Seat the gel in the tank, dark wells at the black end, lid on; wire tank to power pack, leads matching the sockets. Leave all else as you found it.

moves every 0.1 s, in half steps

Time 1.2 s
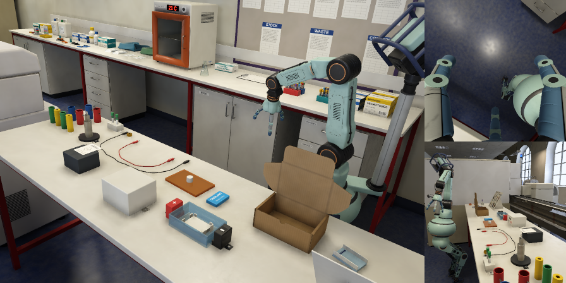C525 R584661667504595531584514447142t500418647i571541647m429541647e632569585

Rt500501500i499499500m501499500
Rt500506500i494496501m506496501
Rt500506500i479488506m521488506
Rt500507500i479488505m521488505
Ri481489503m519489503
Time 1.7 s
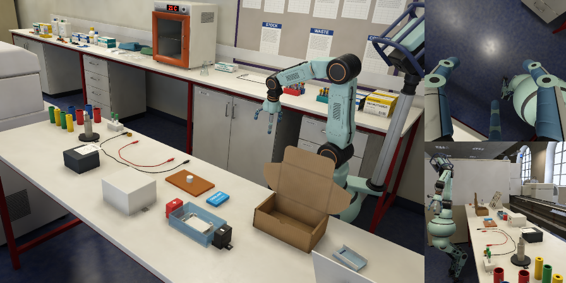C525 R584661667504595531584514447113t500426647i552530652m448530652e632569585

Ri488493500m512493500
Ri491495499m509495499
Ri492496498m508496498
Ri493496497m507496497
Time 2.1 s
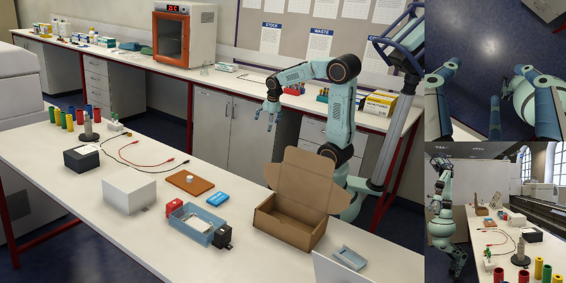C525 R584661667504595531584514447095t500427647i541523651m459523651e632569585

Ri494496497m506496497
Ri494497497m506497497
Rt500499500
hold
hold
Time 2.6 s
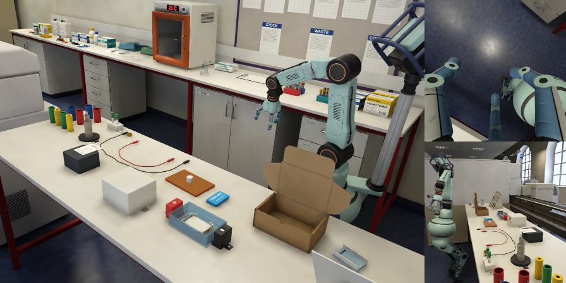C525 R584661667504595531584514447084t500426647i533519647m467519647e632569585

R500496500
R500484500e500484500
R500468500e501466501
R500456497e501456501
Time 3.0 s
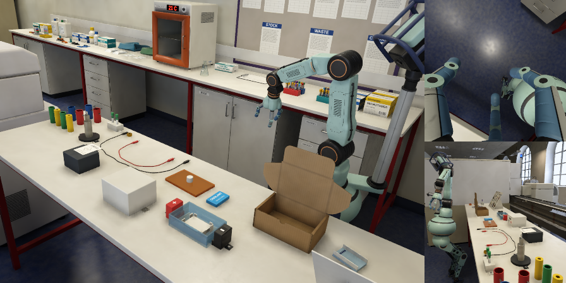C525 R584656667504595531584514447084t500426647i533519647m467519647e633566585

R498446496e504454498
R499450499e501456501
R500458500e500456503
R500462500499500501500e500454506
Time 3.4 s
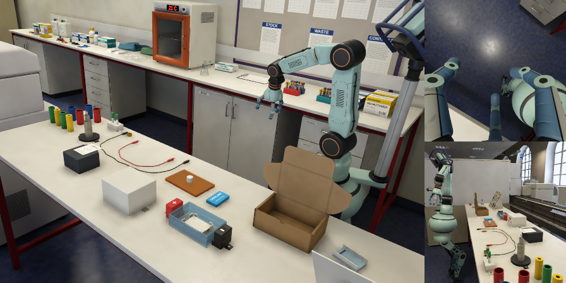C525 R584645667504595531584514447084t500426647i533519647m467519647e633556585

R500462500e500452506
R500462500e499452507
R501472501501500499500e497454509
R500486503e499472507
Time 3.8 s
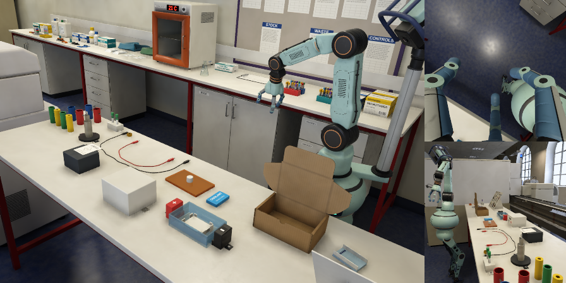C525 R584638667504595530584514447084t500426647i533519647m467519647e633545586

hold
R502502504
hold
hold
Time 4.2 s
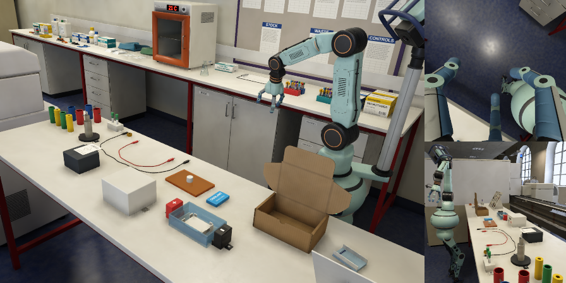C525 R584638668504595531584514447084t500426647i533519647m467519647e633544587

R479498499501490501500t500496500
R455500504501480501500
R431504512501470501500
R414506515501462501500
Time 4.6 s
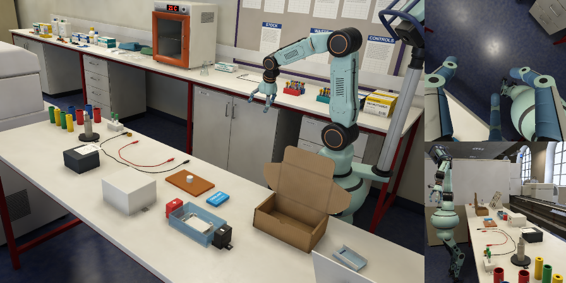C525 R572639669498595532592515463086t500422647i533519647m467519647e629545590

R406506515503458503500
R400506515502454504500
R400506512502452504500
R400506507503452503500
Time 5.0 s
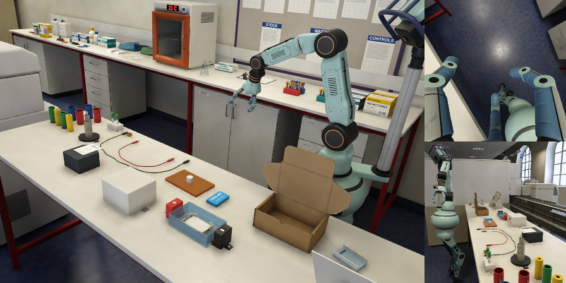C525 R553640672487594530598516492086t500422647i533519647m467519647e619548597

R406508494506450503500
R412508477506446503500
R420508457506444503500
R426508441509442503500
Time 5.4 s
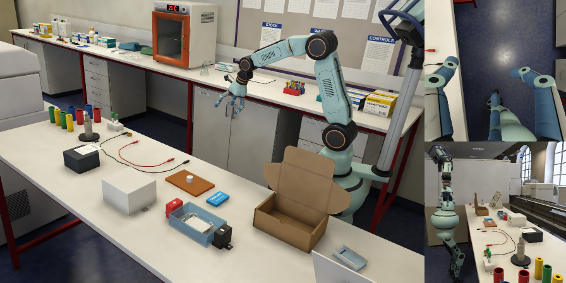C525 R531642665474593525592516537086t500422647i533519647m467519647e612550600

R435508427510440501500
R440508418511440500500
R443510412513438498500
R448510412513440498500
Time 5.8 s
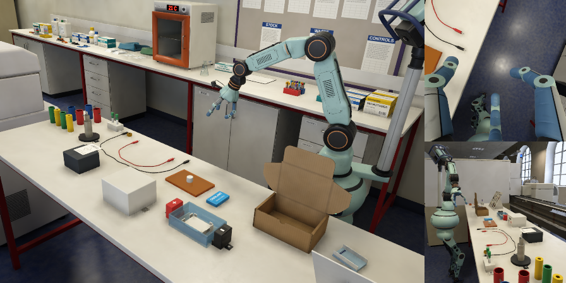C525 R517644647464591519565509575086t500422647i533519647m467519647e609551596

R450510411513440498500
R453510408514440497500
R457510403515440495500
R462510403515442495500
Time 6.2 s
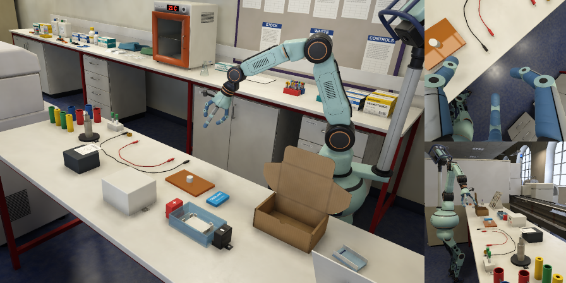C525 R507646626460591513525497597086t500422647i533519647m467519647e606552591

R468508403515442495500
R472508399515440495500
R476510397516440498500
R481510399516442498500
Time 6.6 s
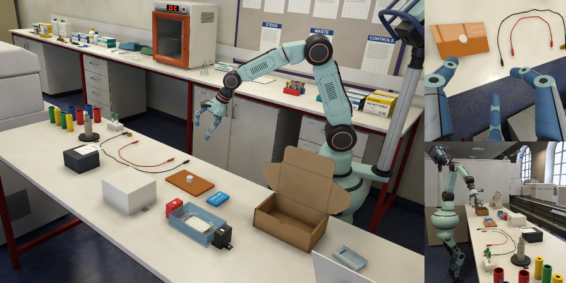C525 R502649604459591506480485597086t500422647i533519647m467519647e604553585

R486510398516442498500
R490510397517442500500
R496510397517442500500
R502508397516442501500
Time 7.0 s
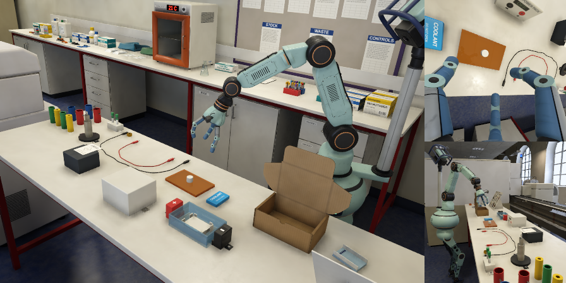C525 R500651581458591499440473575086t500422647i533519647m467519647e603553579

R507508397516440501500
R512510398516440501500
R515510398517442502500
R519510399516442504500
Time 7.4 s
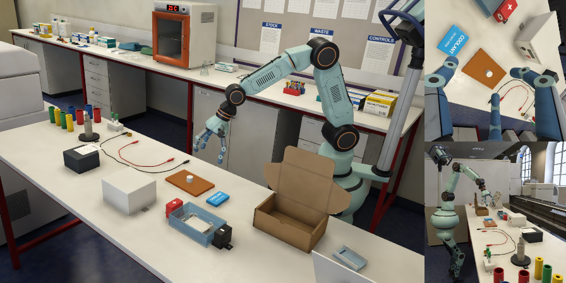C525 R503653558459591493414464537086t500422647i533519647m467519647e604554573

R523510400516442504500
R527510402516442504500
R532510400516442504500
R534510400514442505500
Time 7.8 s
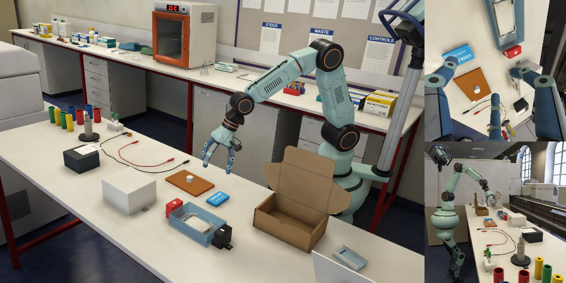C525 R509655535461591486409459492086t500422647i533519647m467519647e606554567

R539510404516442507500
R542510407516442507500
R546508406516440507500
R549508408514440508500
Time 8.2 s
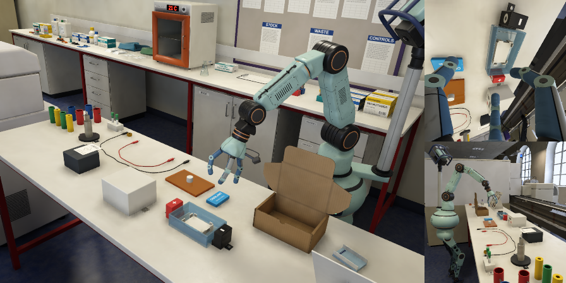C525 R519657514463591480425459448086t500422647i533519647m467519647e608555561

R553510410514440508500
R554510411513442510500
R557510414513442510500
R560510417513442510500
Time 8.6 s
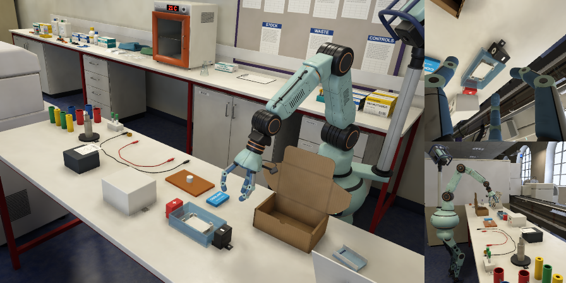C525 R532659495467591474460462417086t500422647i533519647m467519647e611556556

R563508419512442511500
R567510421512442511500
R570510423512442511500
R570510423512440511500
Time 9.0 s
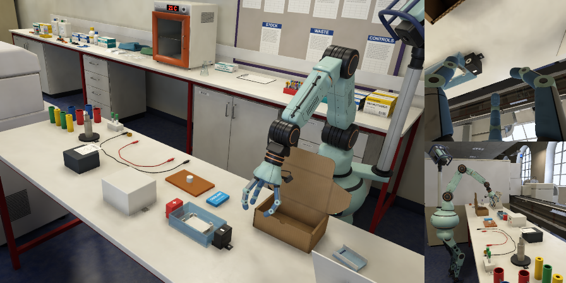C525 R547662477472591469504469405086t500422647i533519647m467519647e614556550

R572510428512442511500
R576510429512440511500
R579508432513440510500
R580510433513440510500
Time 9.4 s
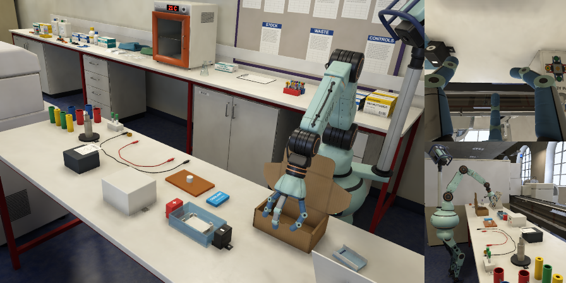C525 R564664462479592467548481415086t500422647i533519647m467519647e617558544

R581510436513442510500
R583510439514440508500
R583510441516440507500
R584508444516440504500
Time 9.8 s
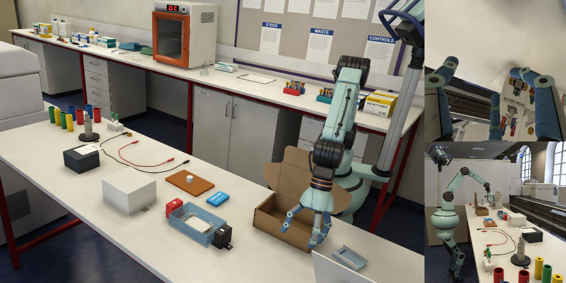C525 R582666449488595471582493444086t500422647i533519647m467519647e621562536

R585508448517440502500
R584508453518440501500
R583510465517442500500
R583510480517442500500
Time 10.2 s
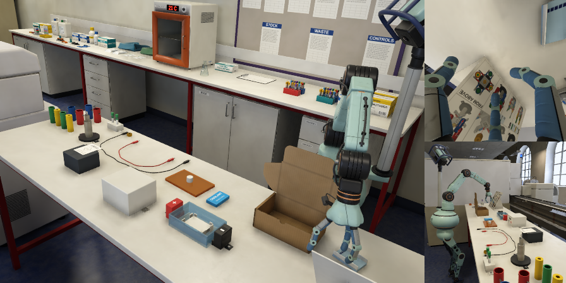C525 R601668440498598481599499485086t500422647i533519647m467519647e625567528

R585508501517442500500
R584508516516444498500
R583508535515444495500
R583508549515444495500
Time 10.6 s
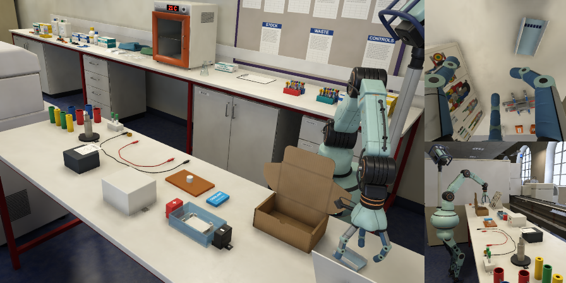C525 R620670445505600494596497528086t500422647i533519647m467519647e630568525

R583508557515446495500
R581510557514448494500
R556520545510460496500
R526532528507474498500
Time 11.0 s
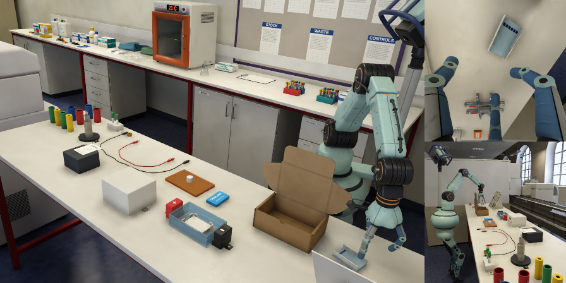C525 R634673457508600505581491559086t500422647i533519647m467519647e636565528

R503536511504486498500
R490532502
R490520499
hold
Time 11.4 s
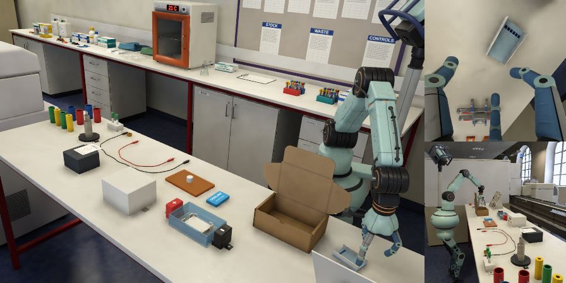C525 R633679458508599507578489562086t500422647i533519647m467519647e635567525

hold
hold
R496508516
R492518534500502500500
R488528550500504500500
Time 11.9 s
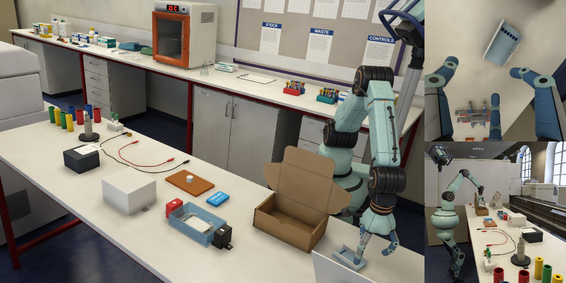C525 R633681461508599506579489561086t500422647i533519647m467519647e635566526

R487532560501504501500
R490532551
R491534536500502500500
R493536519
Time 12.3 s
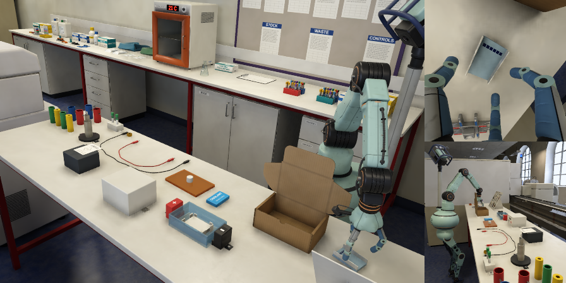C525 R630688472508599506580490559086t500422647i533519647m467519647e634564529

R496536510
R499534504
R499530501
R497518500
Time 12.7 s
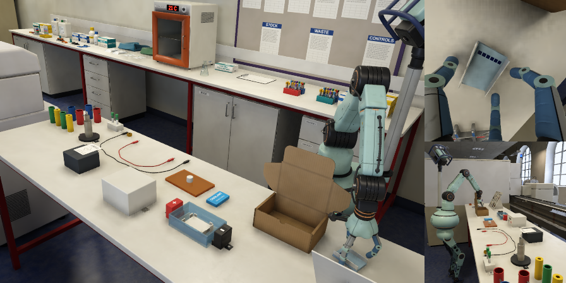C525 R630696474508599506580489559086t500422647i533519647m467519647e633567526

hold
hold
hold
Rt500508502i497498501m503498501
hold
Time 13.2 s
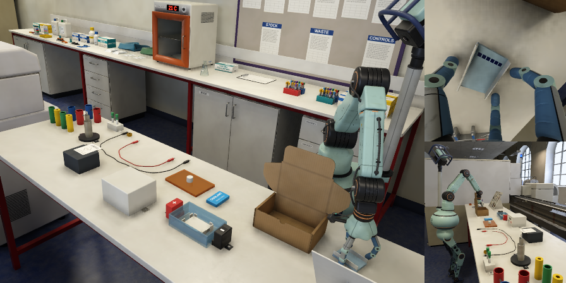C525 R630696474508599506580489559084t500424647i532519647m468519647e632568525

Rt500507501
Rt500505501i497498501m503498501
Rt500504500i496498500m504498500
Rt500504500i496497500m504497500
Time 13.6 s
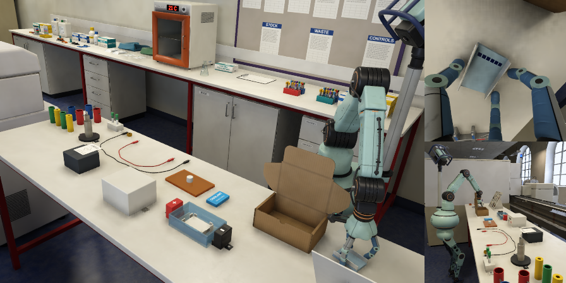C525 R630696474508599506580489559073t500433649i528517648m472517648e633568525

Rt500504500i495497500m505497500
Rt500504500i495497500m505497500
Rt500504499i495497499m505497499
Rt500504499i495497499m505497499
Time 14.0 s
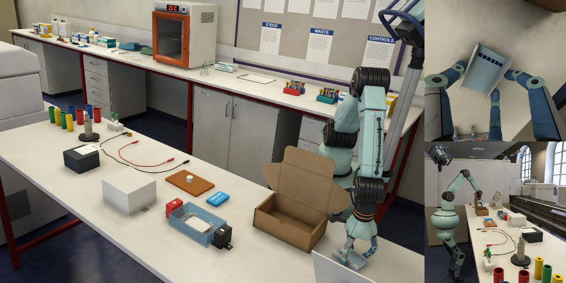C525 R630696474508599506580489559060t500438649i523513648m477513648e633568525

Rt500504499i495497499m505497499
Rt500505499i495497499m505497499
Rt500507500i495497499m505497499
Rt500509500i495497499m505496499
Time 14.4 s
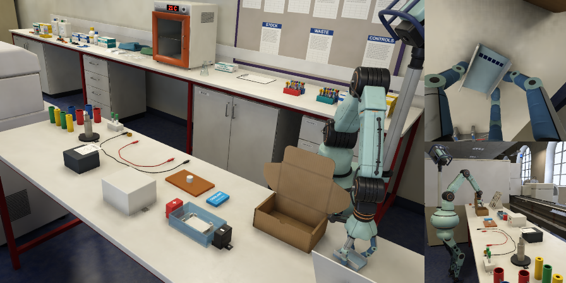C525 R630696474508599506580489559053t500440647i519511647m481512647e633568525

R500496500t500512500i495496498m505495498
R500484500t500513500i495494498m505493497
R500466500t500513500i495492497m505492497
R497446500500502500500t500513500i496491497m504491497
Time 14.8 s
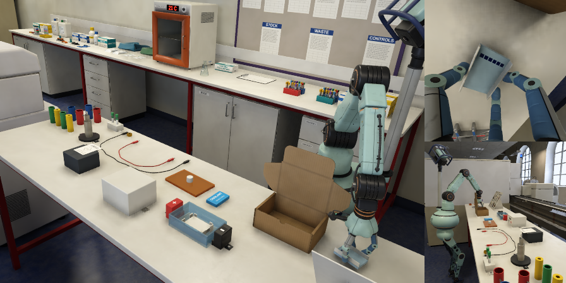C525 R630693474508599506580489559051t500442647i517512647m482512648e633566527

R487434496500508500500
R460432490500520500500
R435434485500534500500
R420438479500542500500
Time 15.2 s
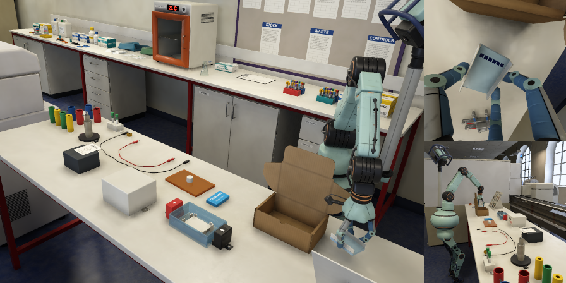C525 R621678471509599505588490546051t500442647i517511647m482512648e631561534

R416440478501544499500
R416442478500544500500
R415444479501544501500
R415448485501544501500
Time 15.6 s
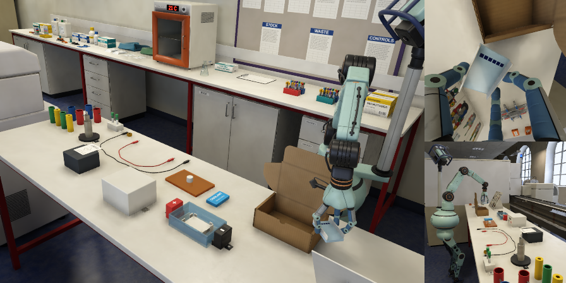C525 R603665466511599502599489513051t500442647i517511647m482512648e624561536

R412454491500546500500
R407462497500550500500
R405470504500552500500
R403478509499554501500
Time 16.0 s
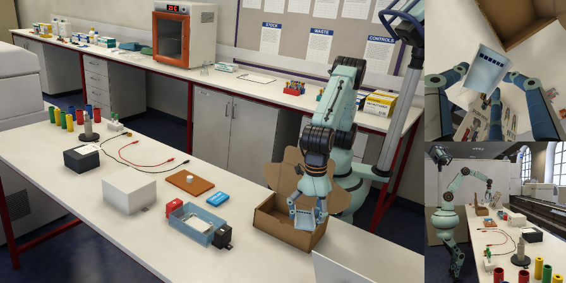C525 R582656465511599498596489476051t500442647i517511647m482512648e617563537

R400486515499556501500
R399490519501558501500
R397490524501558501500
R397492524500560500500
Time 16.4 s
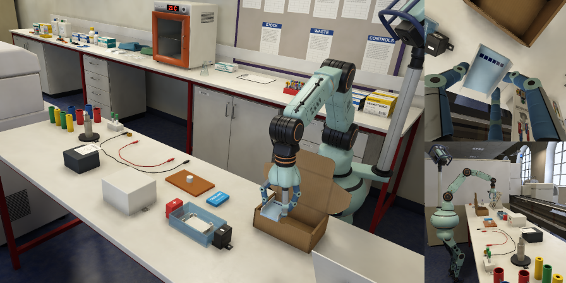C525 R560654469508599494577490437051t500442647i517511647m482512648e608566538

R397492524499560501500
R399492522499558501500
R399492522500560500500
R402498525500560500500
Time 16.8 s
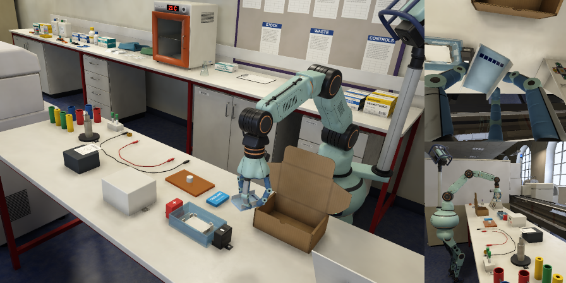C525 R537652474505599491540489409051t500442647i517511647m482512648e597573538

R404504528501560501500
R413514533501560501500
R420528537499562501500
R426542543499564501500
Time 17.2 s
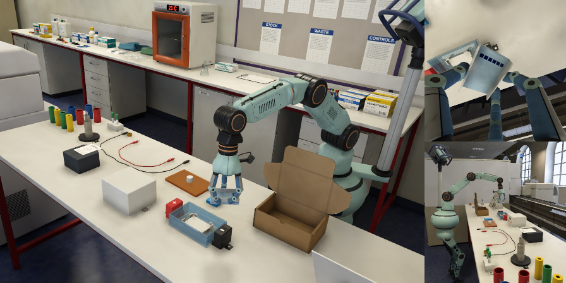C525 R517655481500599490495490401051t500442647i517511647m482512648e586581539

R432552545499564501500
R436562550501564501500
R442566549501560501500
R447562538500546500500
